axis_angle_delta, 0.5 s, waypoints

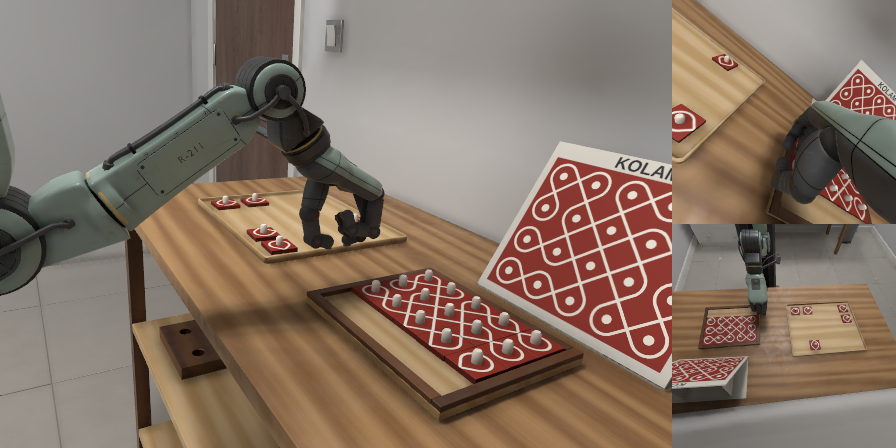R 524 -106 64, 0 -1 -100, 97 -23 0, 6, tips 22 38 129, 24 74 131, 8 52 89, -13 48 80. Base. Camera 13 -619 340, 66 68 -31, 73 -68 7

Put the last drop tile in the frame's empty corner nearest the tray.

position: 2.1 15.9 -2.2; rotation: 0.02 0.00 1.00 27.1; gripper: 0.6; thumb: 0.0 0.0 0.0; index: 0.0 0.0 0.0; middle: 0.0 0.0 0.0; ring: 0.0 0.0 0.0
